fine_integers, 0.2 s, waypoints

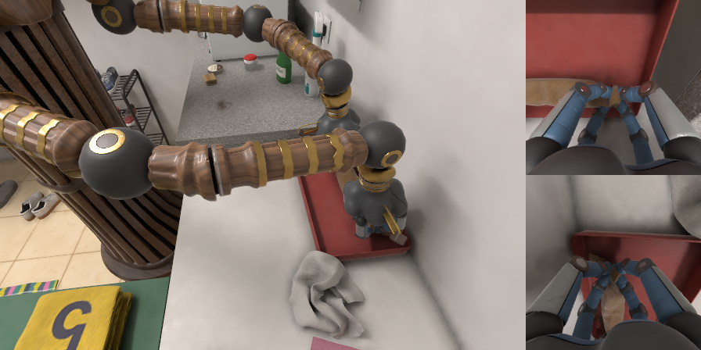R 958 -56 863, 21 9 -97, -93 34 -16, 8, tips 0 -15 175, 12 0 174, 0 13 175, -11 -5 174. L 852 173 865, 21 10 -97, -92 35 -16, 10, tips 0 15 175, 13 2 175, 1 -14 175, -12 1 174. Base. Camera 834 -444 1419, -26 62 -74, 94 33 -5
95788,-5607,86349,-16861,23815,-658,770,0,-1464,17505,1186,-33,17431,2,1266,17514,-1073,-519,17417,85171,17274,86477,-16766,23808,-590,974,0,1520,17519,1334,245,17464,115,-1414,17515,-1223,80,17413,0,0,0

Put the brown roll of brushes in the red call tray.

96279,-5340,86218,-16751,23684,-612,0,0,-345,16782,-810,-37,16123,41,-833,16169,738,-18,16123,85674,17468,86271,-16717,23638,-612,0,0,413,16798,-653,-41,16219,-15,584,16168,603,21,16189,0,-1,-4
